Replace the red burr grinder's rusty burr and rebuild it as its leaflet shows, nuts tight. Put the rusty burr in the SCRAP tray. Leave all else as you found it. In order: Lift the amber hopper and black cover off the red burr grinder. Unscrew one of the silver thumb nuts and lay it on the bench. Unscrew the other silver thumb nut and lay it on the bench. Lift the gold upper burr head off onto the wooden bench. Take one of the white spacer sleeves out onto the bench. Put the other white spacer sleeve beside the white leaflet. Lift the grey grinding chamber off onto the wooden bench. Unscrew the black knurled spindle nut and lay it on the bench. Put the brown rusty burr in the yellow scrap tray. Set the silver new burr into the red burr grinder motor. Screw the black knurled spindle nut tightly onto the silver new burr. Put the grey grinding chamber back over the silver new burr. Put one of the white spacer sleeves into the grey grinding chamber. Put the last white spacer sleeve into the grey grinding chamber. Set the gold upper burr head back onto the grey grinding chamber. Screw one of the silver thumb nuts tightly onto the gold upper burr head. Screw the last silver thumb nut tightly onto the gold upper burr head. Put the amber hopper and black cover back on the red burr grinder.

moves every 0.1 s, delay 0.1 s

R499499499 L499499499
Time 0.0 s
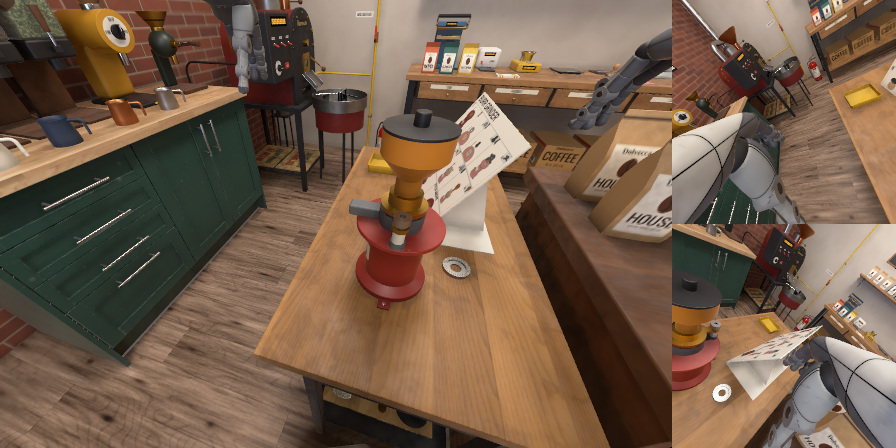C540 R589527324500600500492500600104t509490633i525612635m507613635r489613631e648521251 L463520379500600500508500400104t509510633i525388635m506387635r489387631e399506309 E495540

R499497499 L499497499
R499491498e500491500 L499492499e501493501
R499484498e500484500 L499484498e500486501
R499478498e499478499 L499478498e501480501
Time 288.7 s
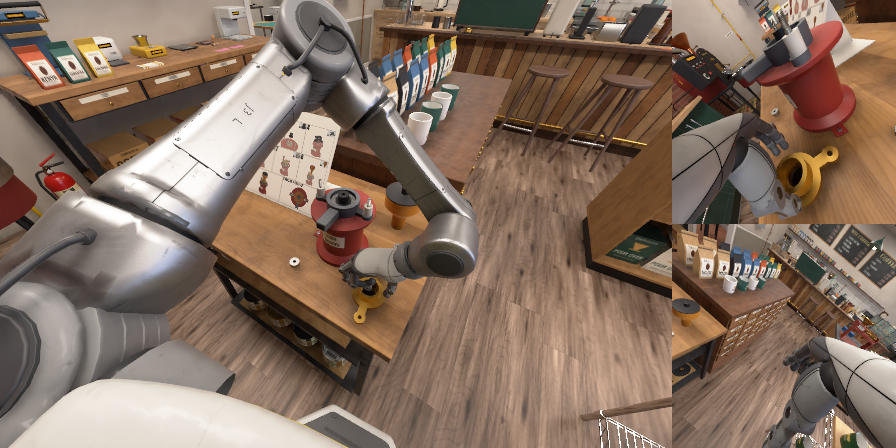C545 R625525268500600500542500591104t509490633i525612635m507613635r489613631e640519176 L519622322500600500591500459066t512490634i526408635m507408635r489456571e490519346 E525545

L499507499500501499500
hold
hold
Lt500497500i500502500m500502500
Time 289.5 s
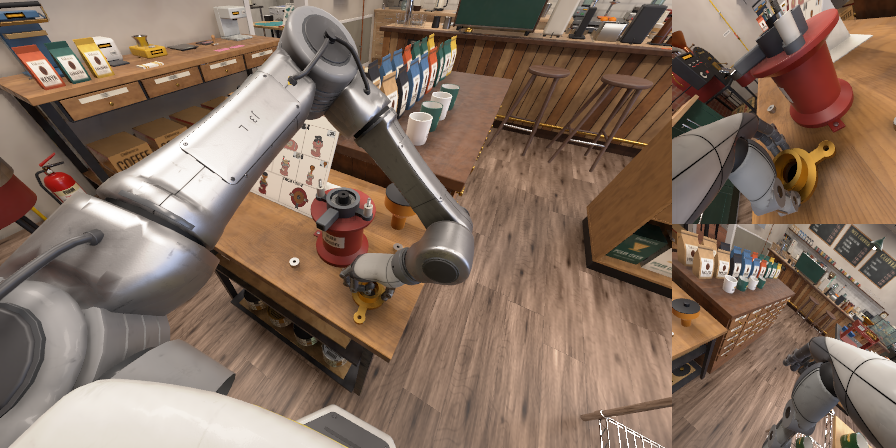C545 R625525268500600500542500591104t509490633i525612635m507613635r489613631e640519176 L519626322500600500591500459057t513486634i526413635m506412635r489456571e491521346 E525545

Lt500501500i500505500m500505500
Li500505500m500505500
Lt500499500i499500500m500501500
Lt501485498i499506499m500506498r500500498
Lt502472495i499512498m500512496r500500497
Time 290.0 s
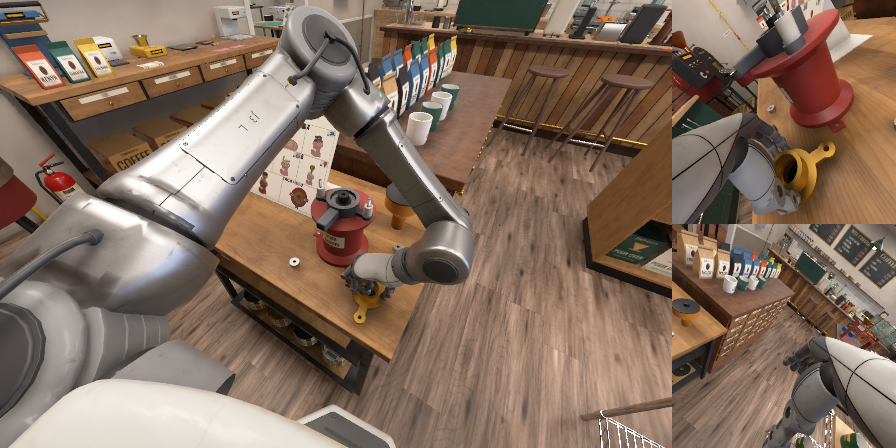C545 R625525268500600500542500591104t509490633i525612635m507613635r489613631e640519176 L519626322500600500591500459052t513485634i526417635m506417635r489456571e491521346 E525545

L499498499t503464491i499518497m500517495r500500497
L498491500500499500500t503466491r500500497
L498480500500498500500t503464490i498520496m499519494r500500497
L499462500500494500500t503464490r500500497
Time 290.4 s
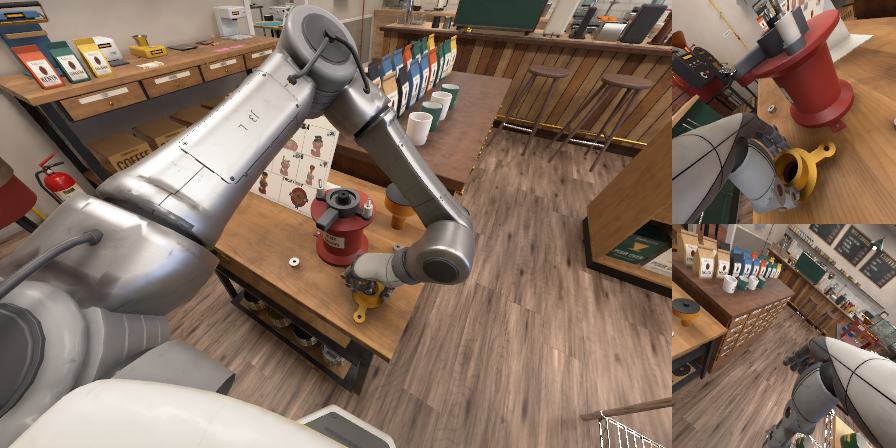C545 R625525268500600500542500591104t509490633i525612635m507613635r489613631e639519176 L519625322500600500591500459047t513482634i526418635m507418635r489456568e490520346 E525545

L499445499500489500500t503464490r500500497
L499436499500486500500t503464490i497519496r500499497
L498434500500485500500t503464490m500518495r500499497e476462491
L498434503500483500500t503464490r500499497e474465491
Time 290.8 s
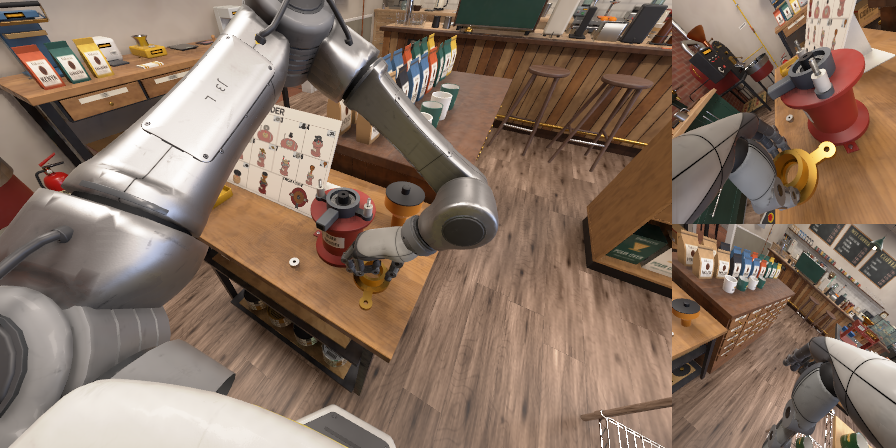C545 R624525268500600500542500591104t509490633i525612635m507613635r489613631e640519176 L519604322500600500596500472047t513482634i526419635m506419635r489456564e482507345 E525545

L496435508500479500500t503463490e472471492
L491444522500472500500t503463490r500499499e467480497
L485455536500464500500t503463490r499498499e463490501
L480472549500459500500t503463490e462502507
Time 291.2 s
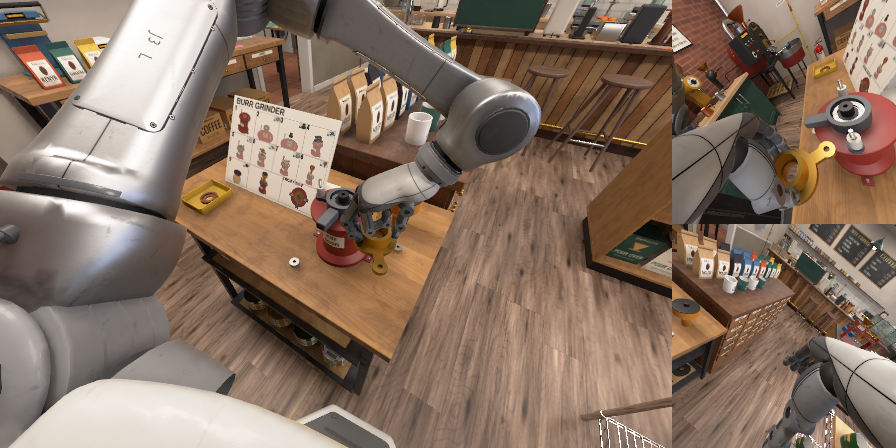C545 R625525268500600500542500591104t509490633i525612635m507613635r489613631e640519177 L517577327500600500600500505047t513482634i526419636m506419636r489455561e468494342 E525545

L477487556500458500500t503463490e466511510
L477496556500460500500t503463490e472514510
L479499551500463500500t502463490e478515509
L484502537501472500500t502463490e485513507
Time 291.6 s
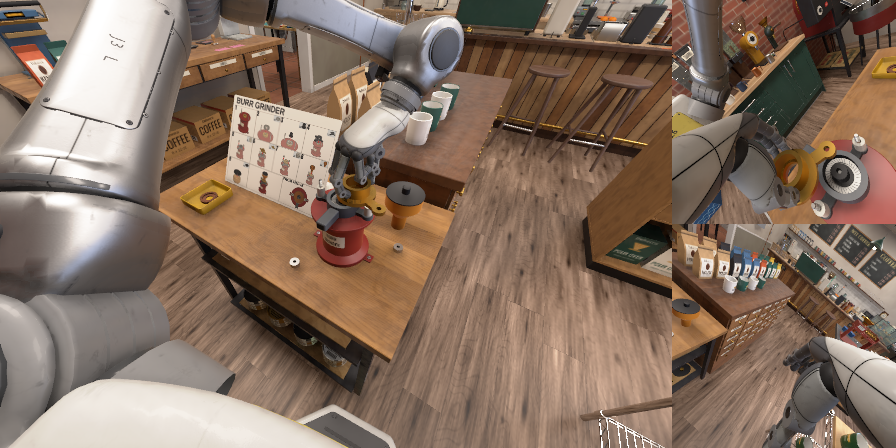C545 R625525268500600500542500591104t509490633i525612635m507613635r489613631e640519176 L508570352500600499574501568047t513482634i526419636m506419636r488453560e451499346 E525545

L490505522501483500500t502463490e492510505
L495508509501492500500t502463490
L498510502501497500500t502463490
L499507498t502463490
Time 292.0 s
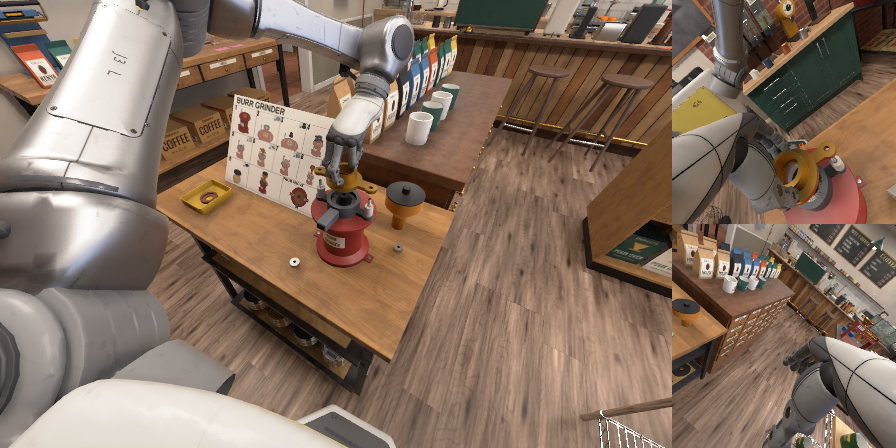C545 R625525268500600500542500591104t509490633i525612635m507613635r489613631e640519176 L505573362500600499556501583047t513482634i526419636m506419636r488453560e448502348 E525545

L499501498501500499500t502463490
Lt502463490
Lt502463490
Lt502463490
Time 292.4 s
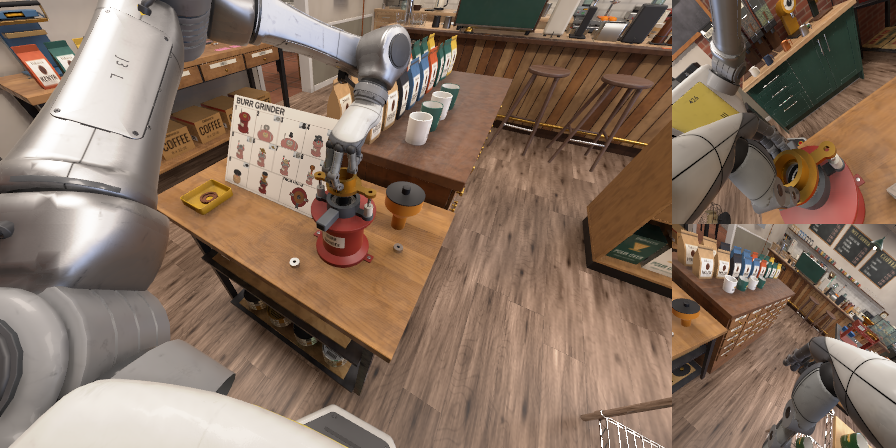C545 R625525268500600500542500591104t509490633i525612635m507613635r489613631e640519176 L504575361501600500555500583047t513482634i526419636m506419636r488453560e448503348 E525545

Lt502463490
L499500499t502463490
L499504498500501500500t502463490m500517494
L499506498t502463490
L499506498t501463489
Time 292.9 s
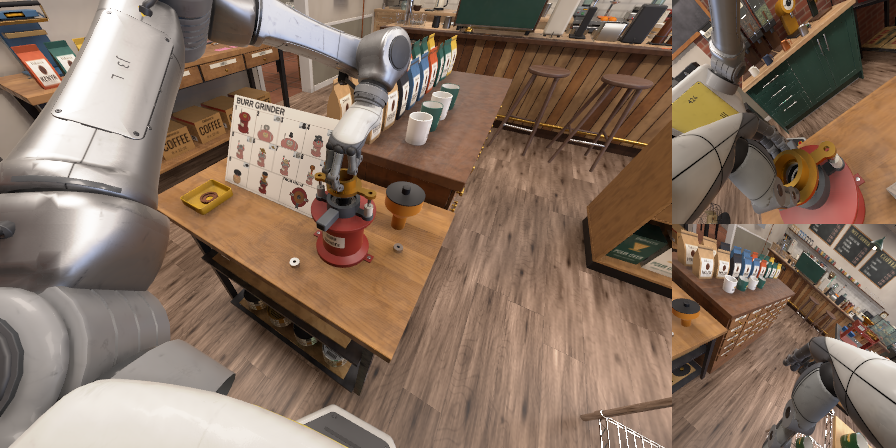C545 R625525268500600500542500591104t509490633i525612635m507613635r489613631e640519176 L505576361501600500556500583047t513482634i526419636m507419636r488453560e448503348 E525545

L499504499t501463489
Lt501463490
Lt501464490
Lt501464490
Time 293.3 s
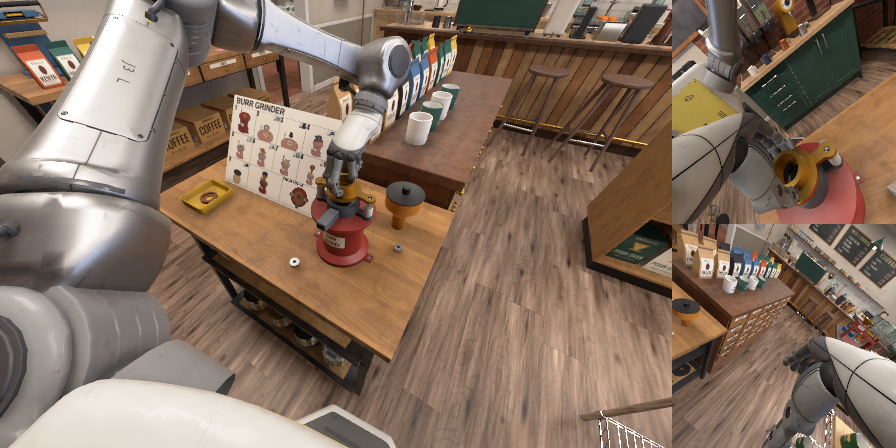C545 R625525268500600500542500591104t509490633i525612635m507613635r489613631e640519176 L505579361501600500556500583047t513482634i526419636m507419635r488453560e448505349 E525545

Lt501463490
Lt501463490
Lt501464490i499518496
L498501499t501464490
L498504499t501464490
L498504499t501463490
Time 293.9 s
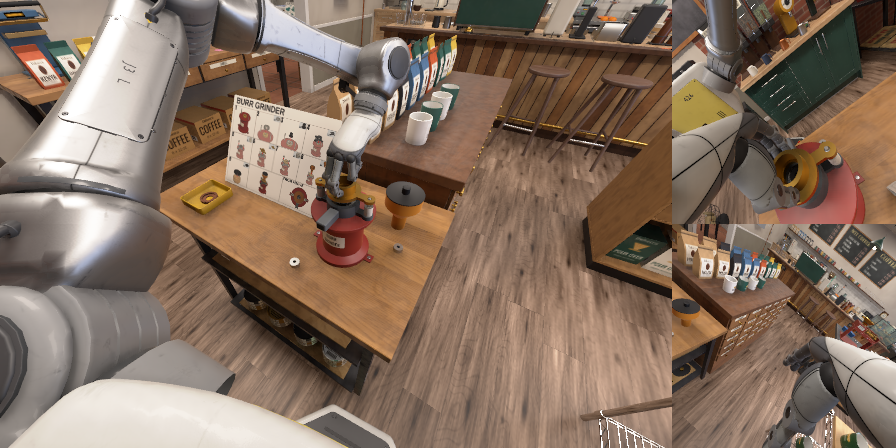C545 R625525268500600500542500591104t509490633i525612635m507613635r489613631e640519176 L505580361501600500556500583047t513482634i527419636m507419635r488453560e448505349 E525545

L498502499t501463490i497518496
L498500499t501463490
L499499498t501464490
Lt501464490
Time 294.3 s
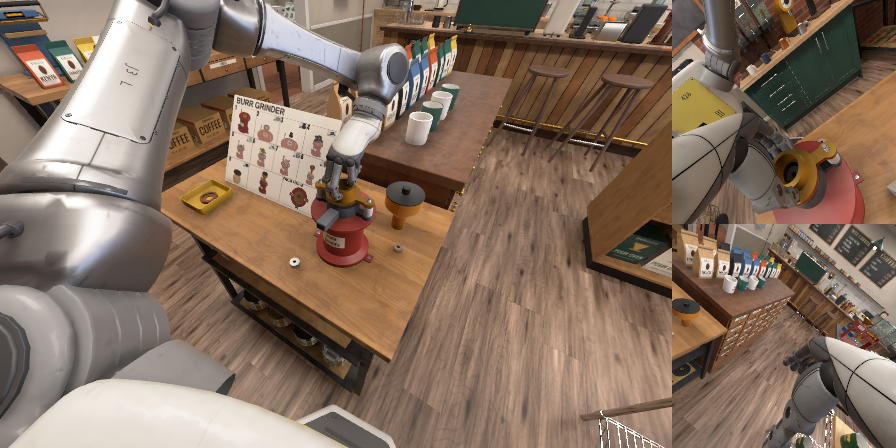C545 R625525268500600500542500591104t509490633i525612635m507613635r489613631e640519176 L504582361501600500556500583047t513482634i526419636m507419635r488453560e448506349 E525545

L500498499t501463490
L500499500t501463490
Lt501464490
L499499500t501464490
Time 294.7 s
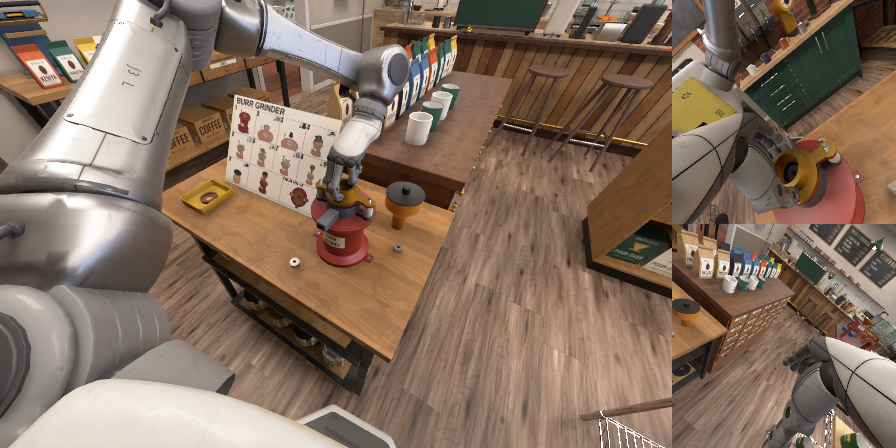C545 R625525268500600500542500591104t509490633i525612635m507613635r489613631e640519176 L505582361501600500556500583047t513482634i526419636m507419636r488453560e449506350 E525545

L498499500t501464490
L498500500t501464490
L498501499t501464490
Lt501464490
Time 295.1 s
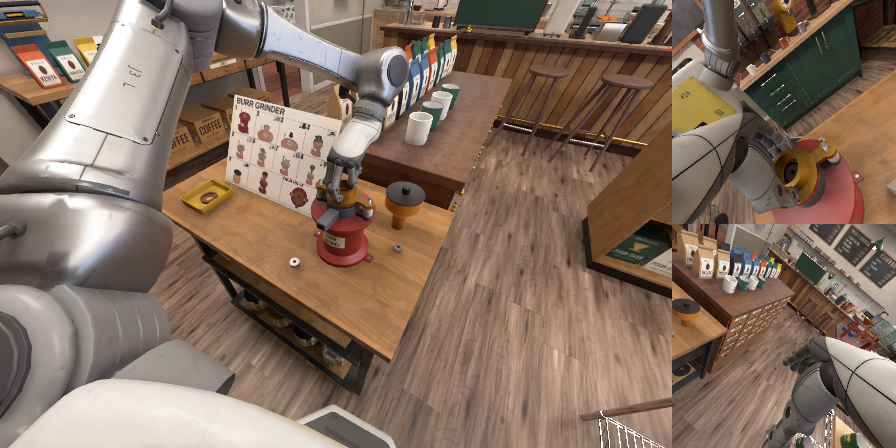C545 R625525268500600500542500591104t509490633i525612635m507613635r489613631e640519176 L505583361501600500556500583047t513482634i526419636m507419635r488453560e449506350 E525545

Lt501463490
Lt501463490
Lt501463490
L498501499t500472493i498514497m499513496
Lt500490499i499505499m500505499
L499501499500499500500t500501500i500499500m500499500
hold
Li500499500m500499500
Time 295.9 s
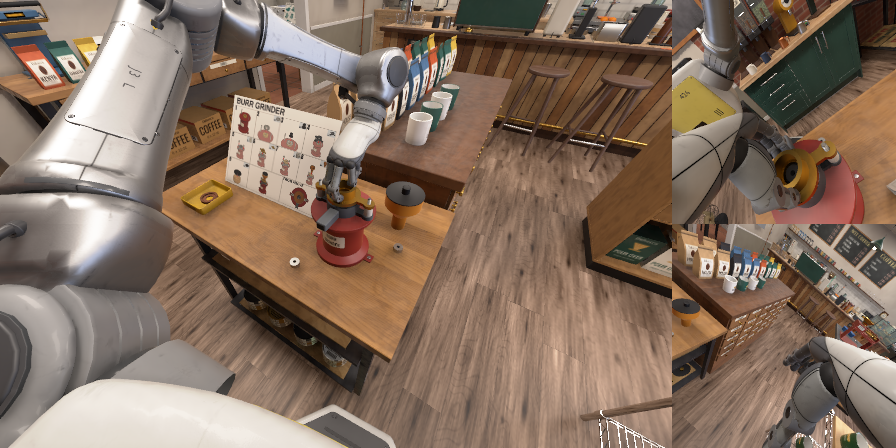C545 R625525268500600500542500591104t509490633i525612635m507613635r489613631e640519176 L505583361501600500555500583050t513484634i526418635m507418635r488453560e448507350 E525545

Lt500499500i500499500m500499500
L498499499t500502500i500497500m500497500
Lt499505500i500493500m500493500r500501503
L498498499i500495500m500495500r501503507
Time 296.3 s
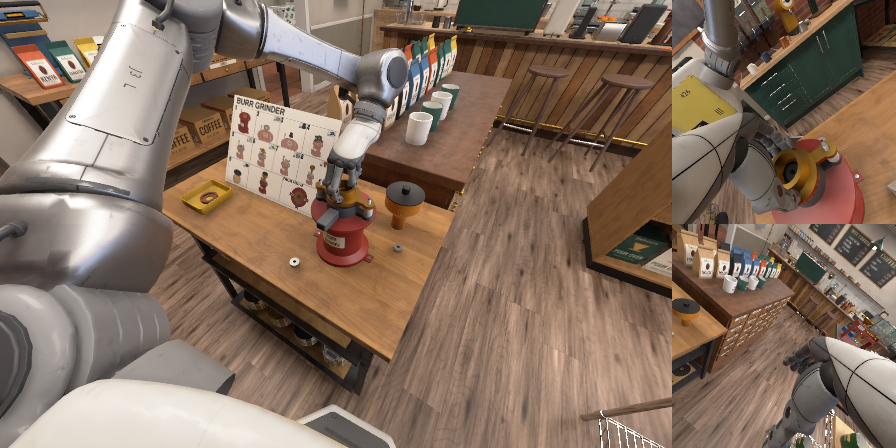C545 R625525268500600500542500591104t509490633i525612635m507613635r489613631e640519176 L505583361501600500555500583053t513485634i526416635m507416636r488453560e448507350 E525545

L499494500t500501500r501503507
L499489500i499500500r500502507
L499487499t500498500
L498488499r500500503
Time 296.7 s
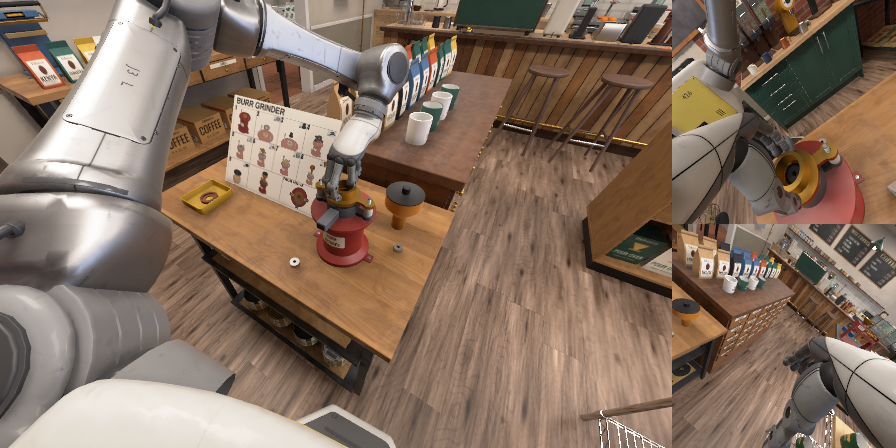C545 R625525268500600500542500591104t509490633i525612635m507613635r489613631e640519176 L505581361501600500555500583061t512489634i526411636m507411636r489457568e448506350 E525545

L498492499t500499500i500501500
hold
hold
hold
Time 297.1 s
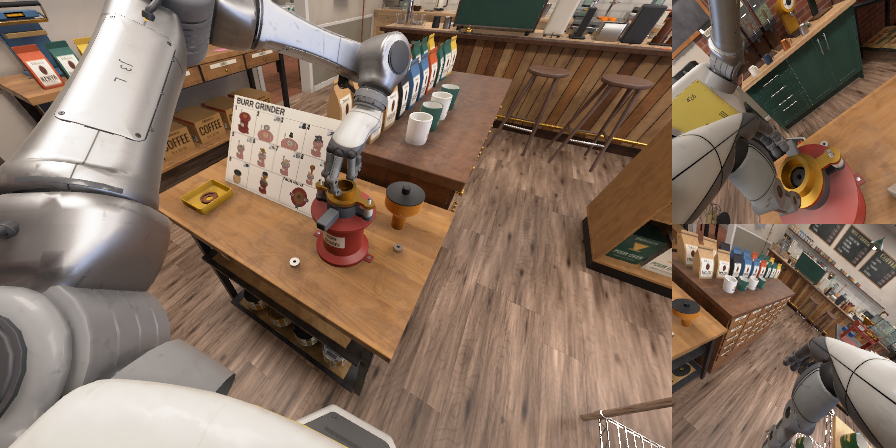C545 R625525268500600500542500591104t509490633i525612635m507613635r489613631e640519176 L505577361501600500555500583060t512487634i526412636m507411636r489457571e448504349 E525545

L494496497500497500500t501497500i500503500m500504500
L487492494500492500500t501493500i500507500m500507500e487493496
L473492487500485500500t502491500i500510500m500510500
L460494481500478500500t502490500i500511500m500511500
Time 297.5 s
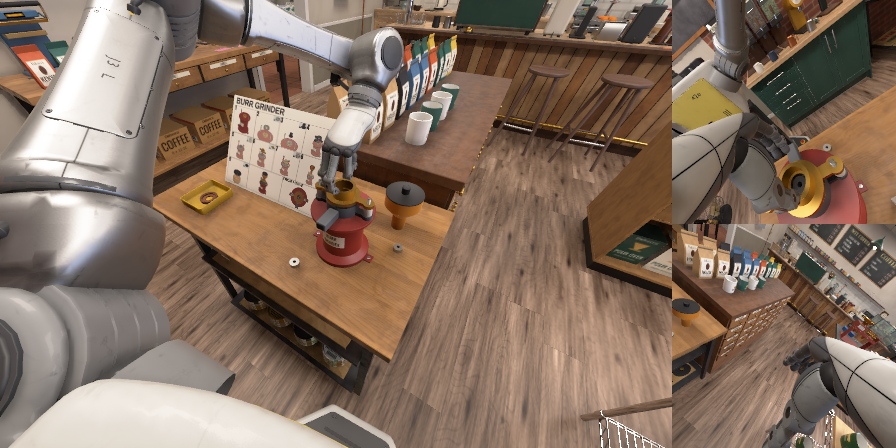C545 R625525268500600500542500591104t509490633i525612635m507613635r489613631e640519176 L501576359500600500548500588050t513483634i526417636m507417636r489457571e444503348 E525545

L451499477500473500500t501491500i500505500m500506500
L448506475499471500500t500497500i500504500m500505500
L455521477499471499500t500497500m500502500
L464536482499473500500t500494499i500505499m500505499e448525486
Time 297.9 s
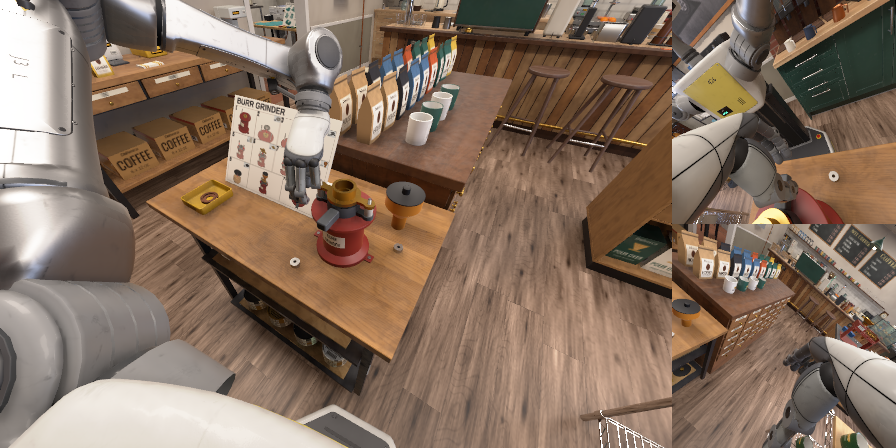C545 R625525268500600500542500591104t509490633i525612635m507613635r489613631e641520176 L479579349500600501504499600032t514474634i526426636m507426636r489456571e412504339 E525545

L476548488499478500500t500499500i500501500m500500499e467528494
L486555494499483500500t500500501m500499500e484524501
L494557497499487500500t500502500e492529508
L498556498500490499500e497532511
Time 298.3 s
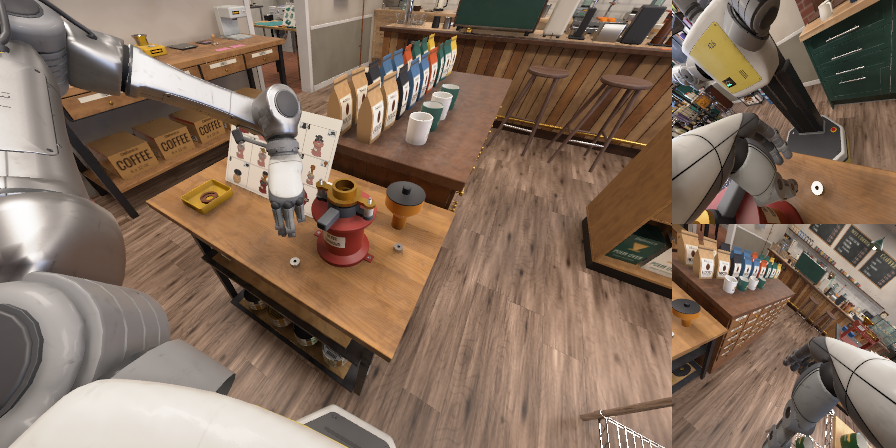C545 R625524268500600500542500591104t509490633i525612635m507613635r489613631e640519176 L472599346499600500478500598029t515472635i526427635m507427635r489457571e403512338 E525545

L499555499500490499500e501528511
L499549499500491499500
L499536499501495499500
L499522499
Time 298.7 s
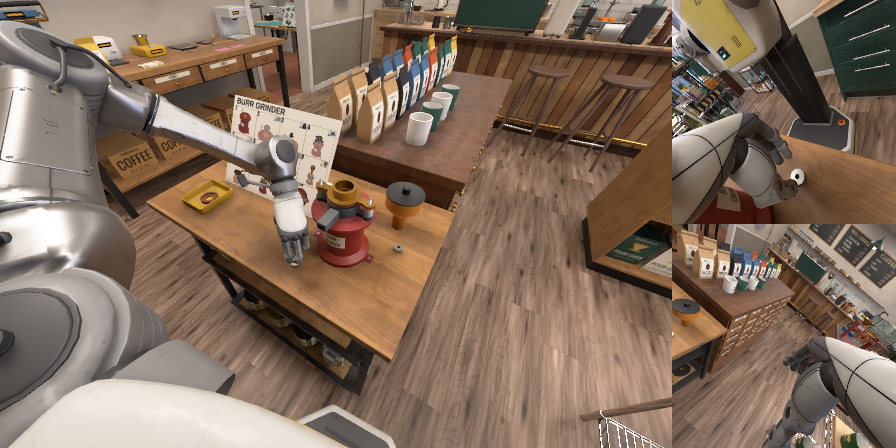C545 R625525268500600500542500591104t509490633i525612635m507613635r489613631e640519176 L472622345499600499465501594030t515473634i526427636m507426635r489456571e403524342 E525545

L500510499
hold
hold
hold
hold
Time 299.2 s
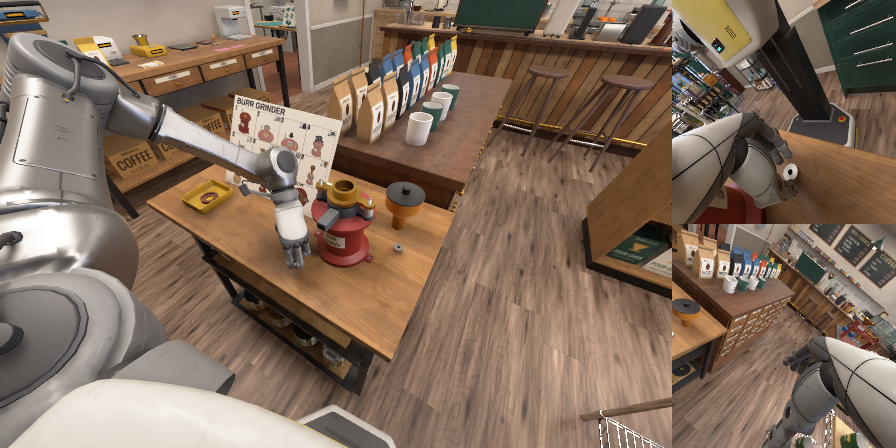C545 R625525268500600500542500591104t509490633i525612635m507613635r489613631e640519176 L472626345500600500465500594030t515473634i526427636m507426635r489457571e403527344 E525545

hold
hold
L500499500
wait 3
L500504499
L501509499
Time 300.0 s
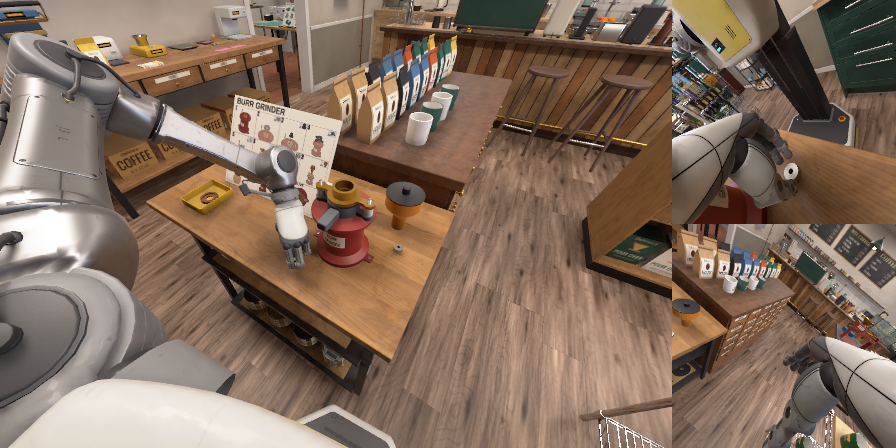C545 R625525268500600500542500591104t509490633i525612635m507613635r489613631e640519176 L472626345500600500465500594030t515473634i526427636m507426635r489457571e404528344 E525545

L501511499
L500510499
L499506499
hold
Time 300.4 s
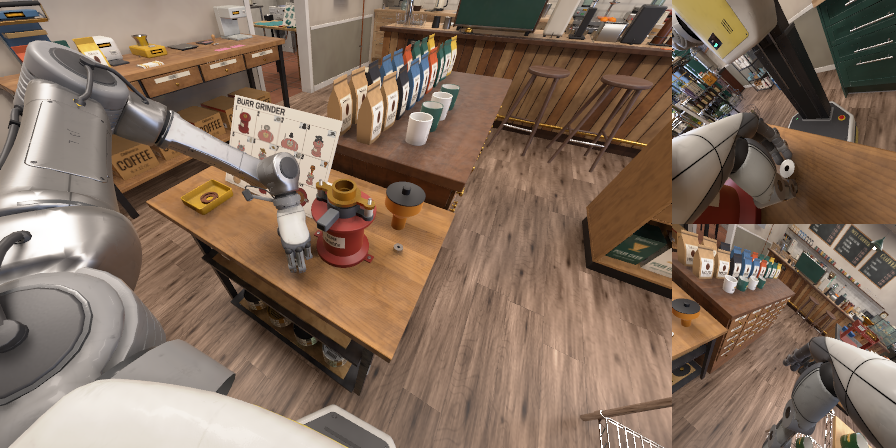C545 R625525268500600500542500591104t509490633i525612635m507613635r489613631e640519176 L473631345500600500465500594030t515473634i526427636m507426635r489457571e405530345 E525545

hold
Lt500499500i500502500m500502500
Lt501496501i500505500m500505500
Li500506500m500505500
Lt501496500i500506500m500505500
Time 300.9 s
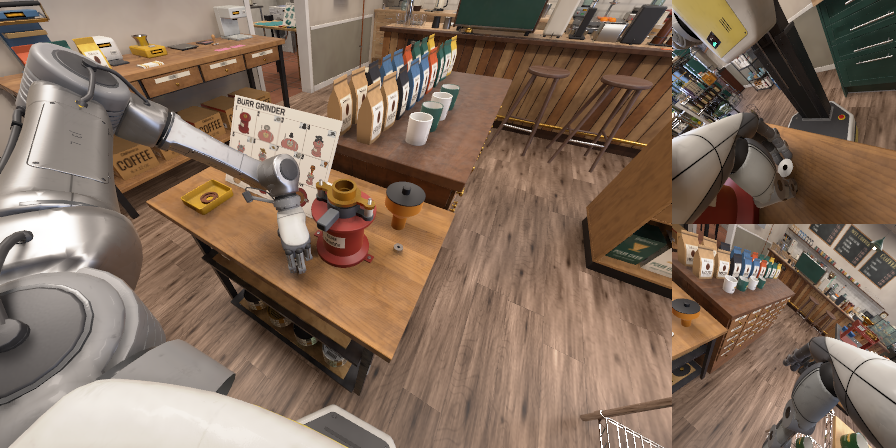C545 R625525268500600500542500591104t509490633i525612635m507613635r489613631e640519176 L473631345500600500465500594027t515471634i526429636m507428635r489457571e405530345 E525545

Lt501495500m500504500
Lt501488497i499505498m500505498r500500499
Lt502477492i498510496m499509495r500500497
Lt503474490i498512495m499510494
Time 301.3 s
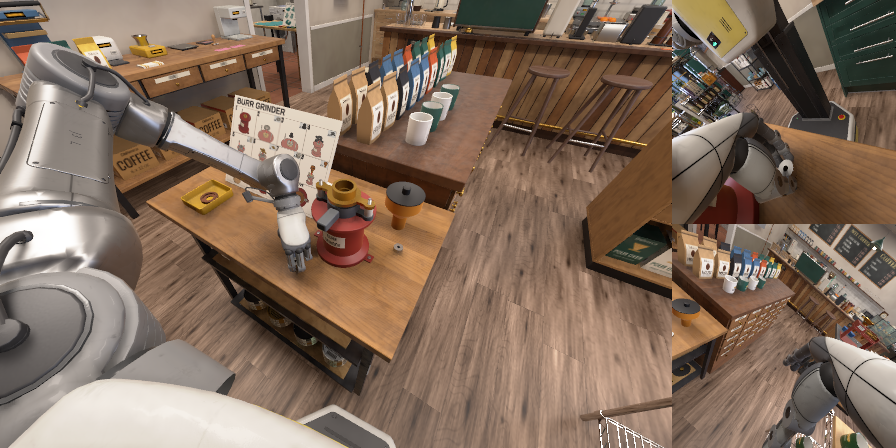C545 R625525268500600500542500591104t509490633i525612635m507613635r489613631e640519176 L473631345500600500465500594018t516467635i526433635m507433635r489456570e405530345 E525545

L499498499t502478492i498511496m499509496r500500497
L499492499t502477492i498514496m500512496r500500497
L500483500t502474490i498516495m500513495r500500497
L500467500t502474490r500500497
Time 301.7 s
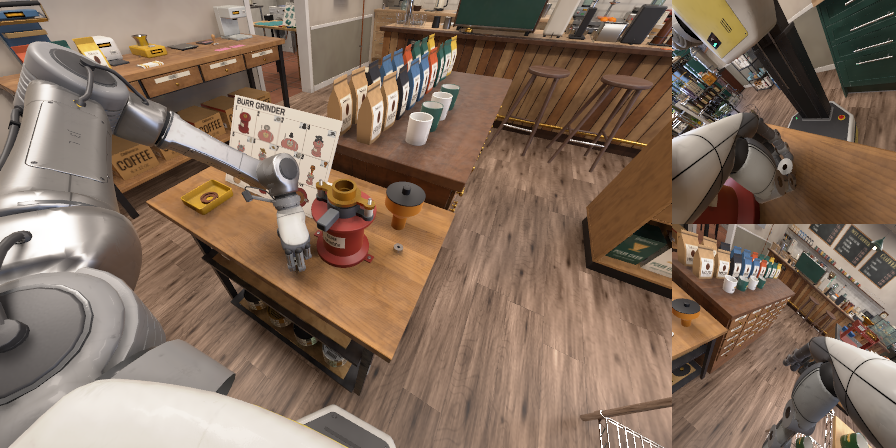C545 R625525268500600500542500591104t509490633i525612635m507613635r489613631e640519176 L473630345500600500465500594017t516466634i526433635m506433635r489456567e404529345 E525545

L499454499t502476491i497514495m500512495r500499497e493477489
L499445498t502477492i497513495r500499497
L500441499t502477492m499511495r500499497
L500441500499499501500t501478493i498512496m499510496r500499498
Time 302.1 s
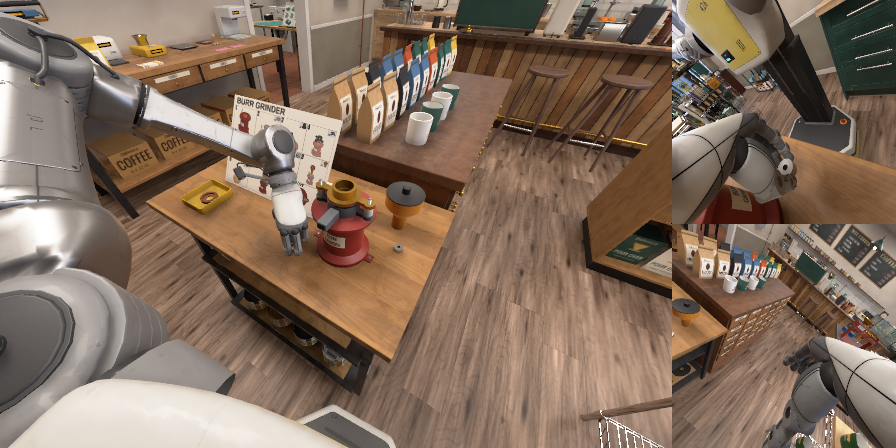C545 R625525268500600500542500591104t509490633i525612635m507613635r489613631e640519176 L473608345501600501465499594017t516466634i526434635m507433635r489455562e398518338 E525545

L501441501499497501500t501480493i498511496r500499499
L504442506500490500500t501481494m500509497r500498499e493482486
L508446511500481500500t501481494i498510497e493484487
L514457519499467499500t501481494e492490488
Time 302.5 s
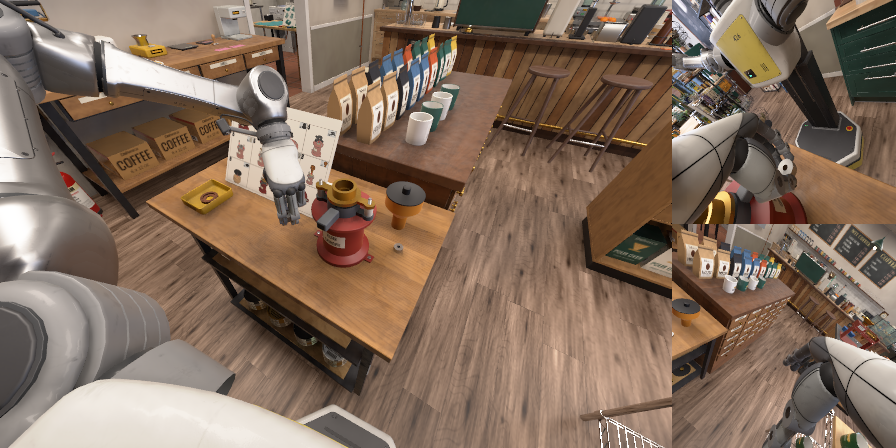C545 R625524268500600500542500591104t509490633i525612635m507613635r489613631e640519176 L474586347500600501458499591017t516466634i526434635m507433635r489454561e395512332 E525545

L519471527499456499500t501482494m500508496e491494489
L521485531499450499500t501483495e492497491
L521494532500449498500t501483495i498510497e494496492
L521499530501451498500t501483495
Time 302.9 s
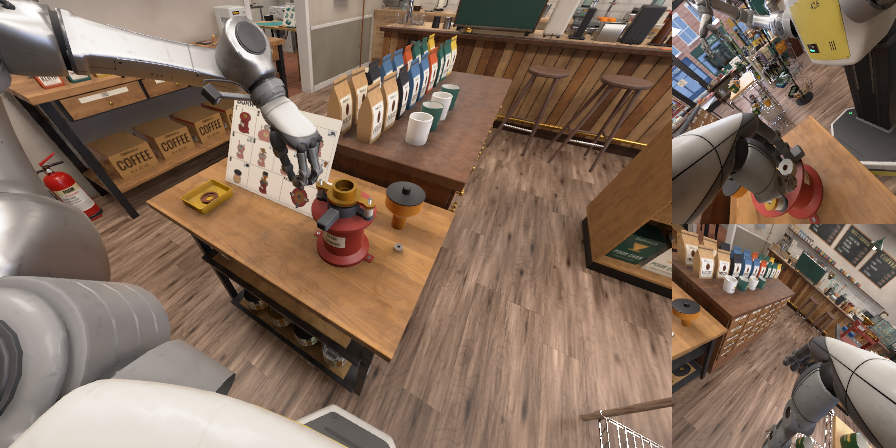C545 R625524268500600500542500591104t509490633i525612635m507613635r489613631e640519176 L482573357500600500414500551017t516466634i526433635m507433635r489453560e392508328 E525545

L519500527501454498500t501482494m499508497e500497498
L514502520501466498500t501482494e502498501
L509505512501480498500t501482494
L504509505501490498500t501482495
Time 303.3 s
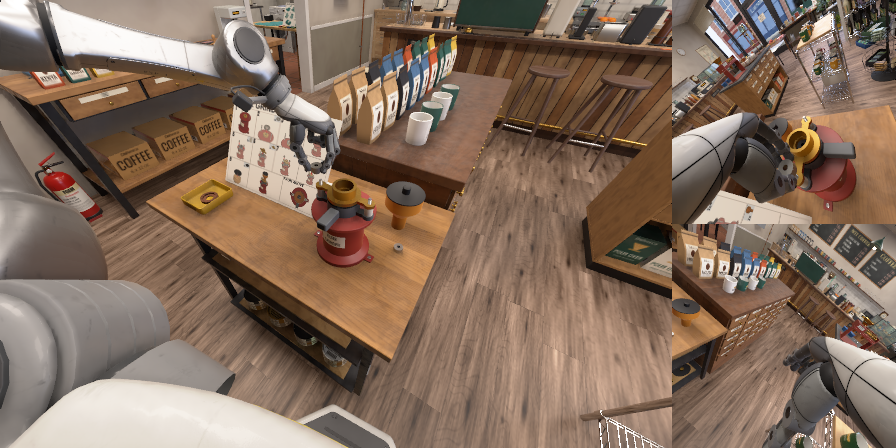C545 R625525268500600500542500591104t509490633i525612635m507613635r489613631e640519176 L490574370501600500401501486017t516467634i526433636m506433635r489453560e392506327 E525545

L500511501t501481494i498511496
L499508499t501481494
L499502499t501481494
Lt501481494i498510497
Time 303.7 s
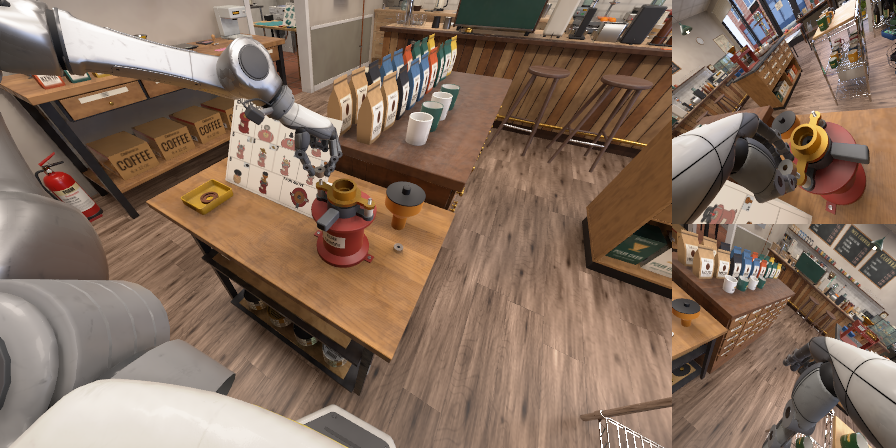C545 R625525268500600500542500591104t509490633i525612635m507613635r489613631e640519176 L491577371503600501402503481017t516467634i526434635m506433635r489453560e392507327 E525545

Lt501481494
L500500499t501481494
L500503499t500481494
L500506499t500481494
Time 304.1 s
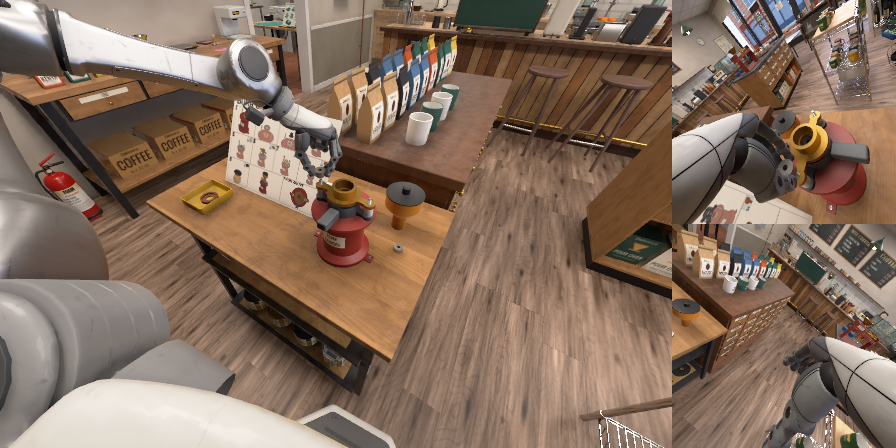C545 R625525268500600500542500591104t509490633i525612635m507613635r489613631e640519176 L491578371503600501402503481017t516467634i526433636m506433635r489453560e392507327 E525545

L500507499t500482494
L500507499t500482494
L500506499t500482494m500508497
L500505499t500482494
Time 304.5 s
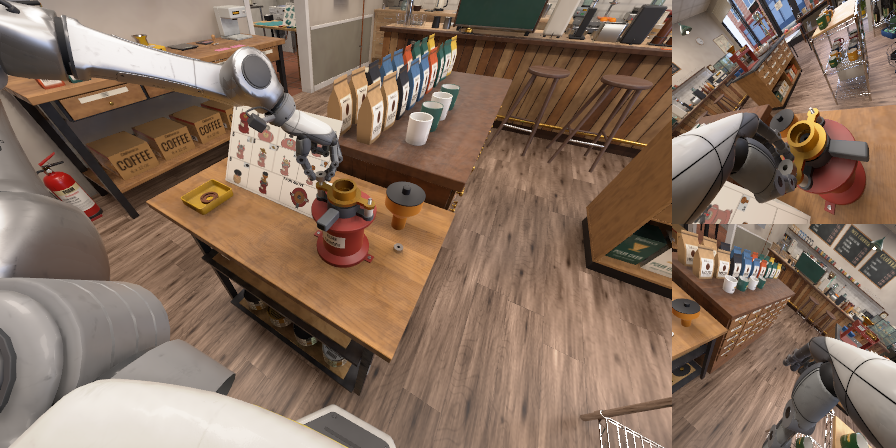C545 R625525268500600500542500591104t509490633i525612635m507613635r489613631e640519176 L491581371503600501402503481017t516467634i526434636m506433635r489453560e392508328 E525545

Lt500481494
Lt500481494
Lt500481494
Lt500481494
L500500499500502500500t500481494
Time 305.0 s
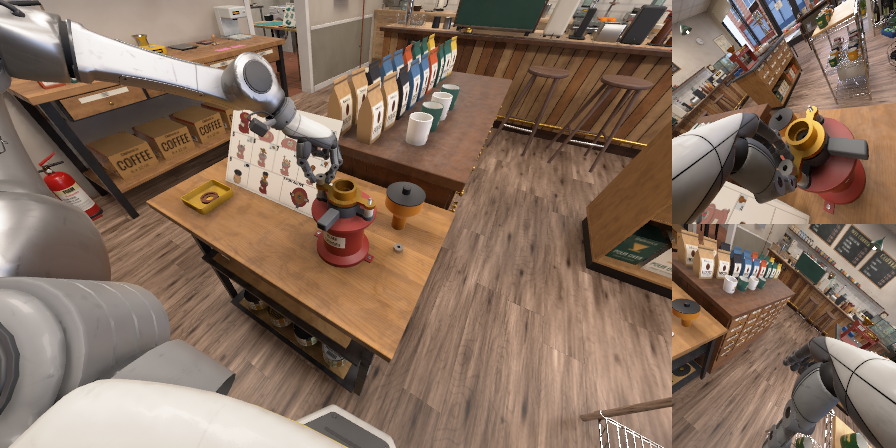C545 R625525268500600500542500591104t509490633i525612635m507613635r489613631e640519176 L491582371503600501402503481017t516467634i526434635m507434635r489453560e393508329 E525545

L500500499500514501500t500481494
L499500499500528502500t500481494
L499500500500542502500t500481494
L499500500500552502500t500481494
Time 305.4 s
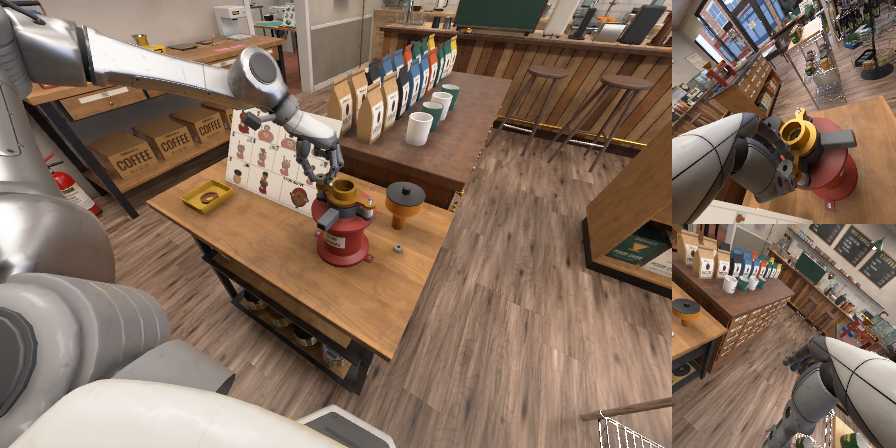C545 R625525268500600500542500591104t509490633i525612635m507613635r489613631e640519176 L491582371500600500402500520017t516467634i526434636m507434635r489453560e397512334 E525545

L499500500500557501500t500481494e541509531
L499500500500558500500t500482494
L499500500500558501500t500482494
L499501500500558501500t500482494m500507497
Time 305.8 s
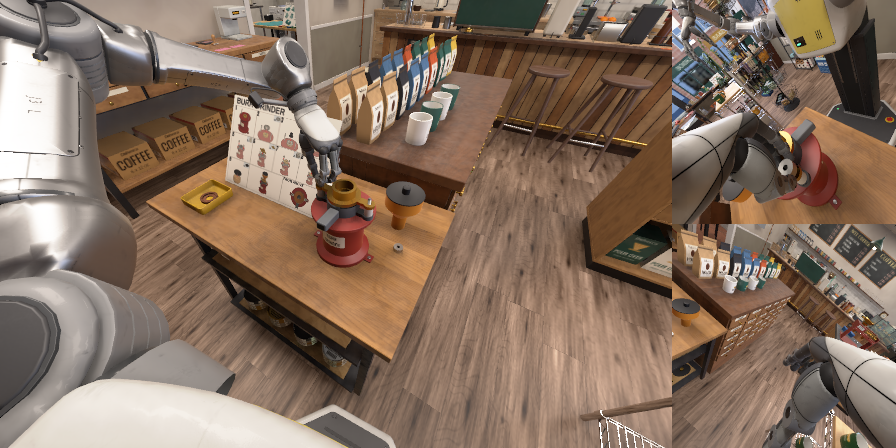C545 R625525268500600500542500591104t509490633i525612635m507613635r489613631e640519176 L491582371501600501442500581017t516466634i526433636m506434635r489453560e409515343 E525545

L499500500500558501500t500482494e552501519
L499500500501557502500t500482494i497511496
L499500500501558502500t500482494m500508496
L499500500501558501500t500481494e538490505
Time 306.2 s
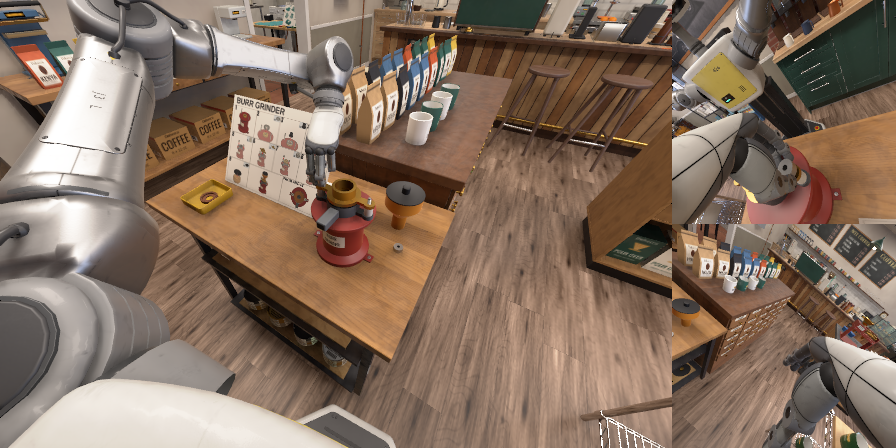C545 R625524268500600500542500591104t509490633i525612635m507613635r489613631e640519176 L491582371501600500525499597017t516466634i526433636m507433635r489453560e428516351 E525545

L500500501501557501500t500479493i498512495m500509496e534474496
L500500500501557501500t500477492i498514495m500510496e530469492
L500500500501558501500t500475491i498515495m500511496
L499500501501558501500t501473490i498516495m499512495e506481492
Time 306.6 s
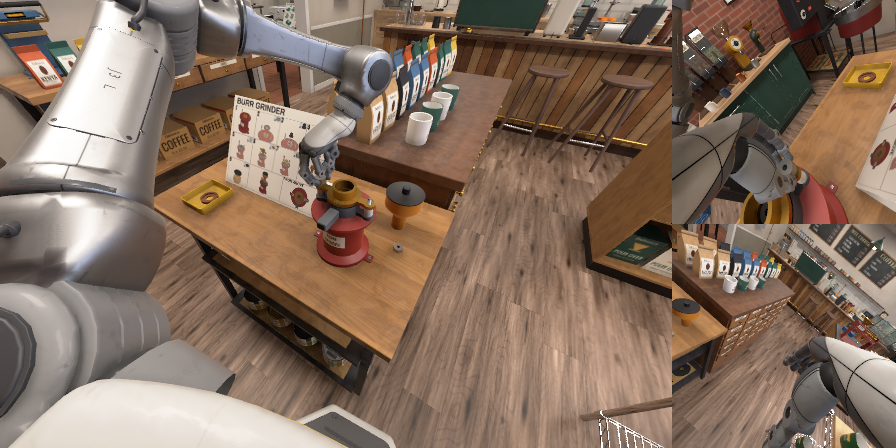C545 R625525268500600500542500591104t509490633i525612635m507613635r489613631e640519176 L491582371501600499590499544017t516466634i525433635m507433635r489453560e441507350 E525545

L499500501501558501500t500473490
L499500500501557500500t500474490
L500500500501557500500t500475491i497514495e477487489
L500500500501558500500t500477492m500511496
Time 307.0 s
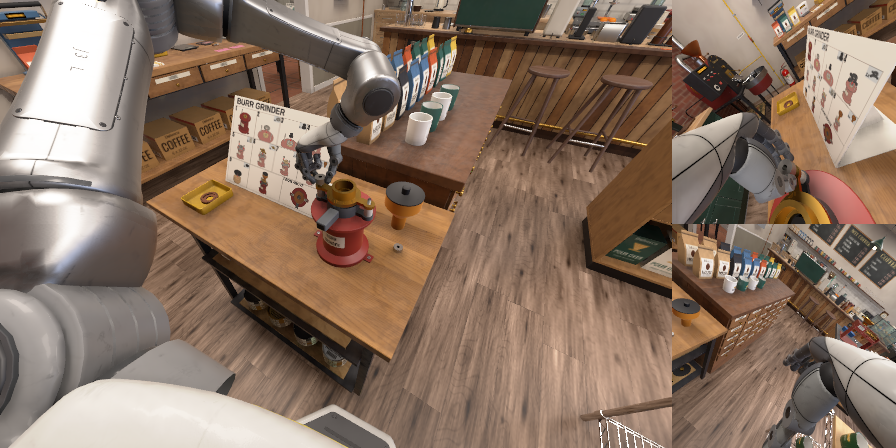C545 R625525268500600500542500591104t509490633i525612635m507613635r489613631e640519176 L491582371500600499592499460016t516466634i526434635m506433635r489453560e439500346 E525545

L500500500501557499500t499478492i498513495m500510496
L499500500500557499500t499478492
L499500500500557499500t499479493i498512496m501509496
L500500499500556499500t499479493
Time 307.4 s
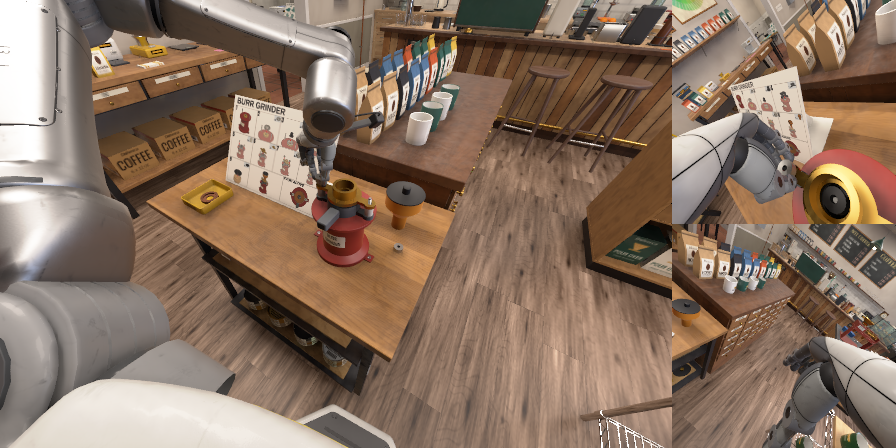C545 R625524268500600500542500591104t509490633i525612635m507613635r489613631e640519176 L491582371499600499517499401017t516467634i526435635m506434635r489453560e415500339 E525545

L500500499500555499500t499478493m500508497
L499500499500554499500t499478492e455519480
L499500499500546499500t499478492
L499500499500536498500t499478493
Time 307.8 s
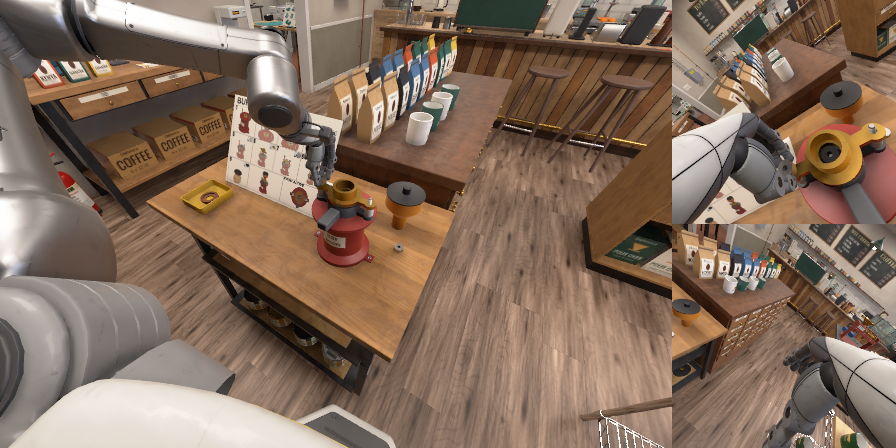C545 R625524268500600500542500591104t509490633i525612635m507613635r489613631e641519176 L491582371498600500442499419017t516467634i525434635m507434635r489453560e396507331 E525545

L500500499500521498500t499477492m500509497
Lt499476492i498512496
L500500499t499476492
Lt499477492
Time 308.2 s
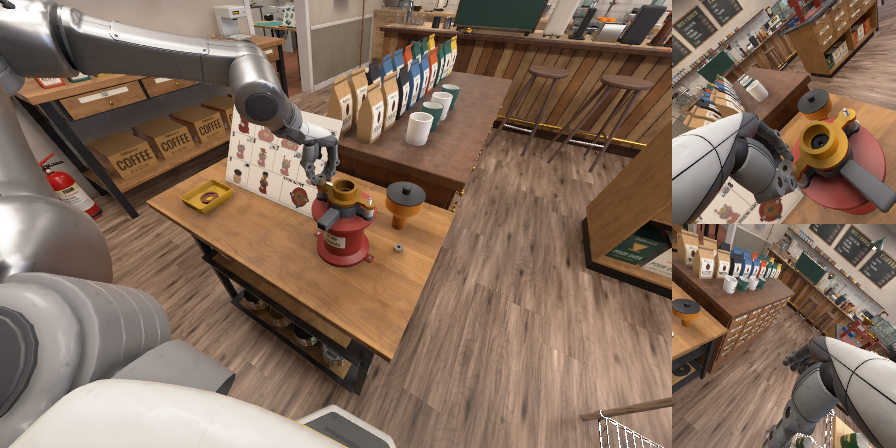C545 R625524268500600500542500591104t509490633i525612635m507613635r489613631e641519176 L491582371500600501428500431017t516467634i525434635m507434635r489453560e393510329 E525545

Lt499482494i498509497m500507497
L500500499499499500500t499493498i499503499m500502499
Lt500501500i500499500m500499500
hold
L499500499500497500500i500499500m500499500
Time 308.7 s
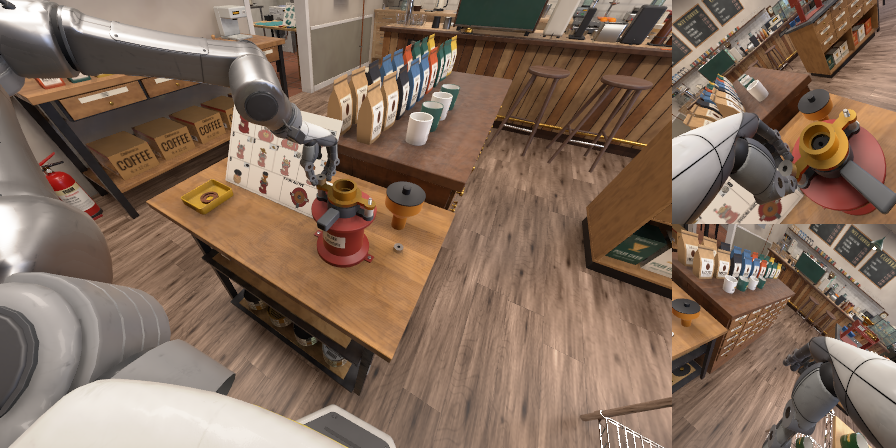C545 R625525268500600500542500591104t509490633i525612635m507613635r489613631e640519176 L491582371500600500428500430020t515469634i525433635m507433635r489453560e392510329 E525545

L499498499500487500500t500500499i500499500m500499500
L499496499500475500500t500502500i500497500m500497500
L499495499500461501500t499504500i500496500m500496500e527481511
L499495499500451501500i500496500e540477516
